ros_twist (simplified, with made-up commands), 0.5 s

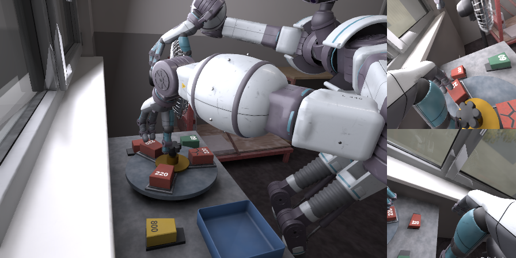R 657 24 300, 0 0 -100, 100 0 0, 119, tips 21 -14 152, 30 130 154, 6 130 155. L 666 289 132, 0 0 -100, -66 75 1, 73, tips 18 -10 153, 30 -103 155, 6 -103 155. Camera 549 963 484, 2 -91 -41, -100 -4 6

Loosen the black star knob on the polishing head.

right_twist: {linear: {x: 0.000, y: 0.001, z: 0.000}, angular: {x: 0.00, y: 0.00, z: 0.00}}
right_gripper: {position: 0.119}
right_thumb: {thumb_x: 0.000, thumb_y: 0.000, thumb_z: 0.000}
right_index: {index_x: 0.000, index_y: 0.000, index_z: 0.000}
right_middle: {middle_x: 0.000, middle_y: 0.000, middle_z: 0.000}
left_twist: {linear: {x: -0.071, y: -0.011, z: 0.070}, angular: {x: -0.01, y: 0.00, z: -0.21}}
left_gripper: {position: 0.071}
left_thumb: {thumb_x: 0.002, thumb_y: -0.008, thumb_z: 0.000}
left_index: {index_x: 0.000, index_y: 0.000, index_z: 0.000}
left_middle: {middle_x: 0.000, middle_y: 0.000, middle_z: 0.000}
